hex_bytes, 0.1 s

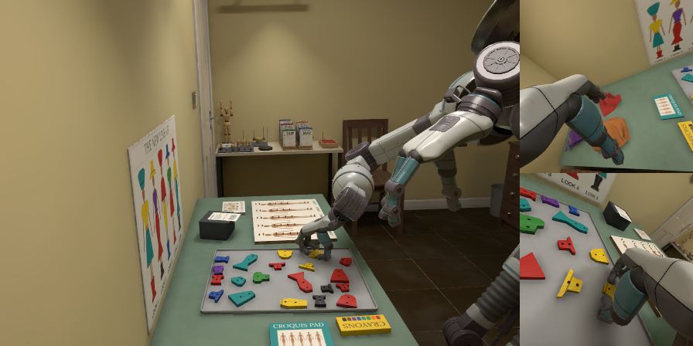R 173 642 1228, -1 100 3, -74 -3 67, 18, tips 24 31 133, 25 85 135, 9 54 93. L 277 242 640, -2 100 -1, 93 3 36, 119, tips 22 14 152, 30 -130 154, 6 -130 154. Base. Camera 645, -1 26 96, 100 2 0

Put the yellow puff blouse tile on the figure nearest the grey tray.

8057FE806800800800EA88078197FA8077E67FC8007FA7ED800800800800800800000800800800800800800800800800800800800
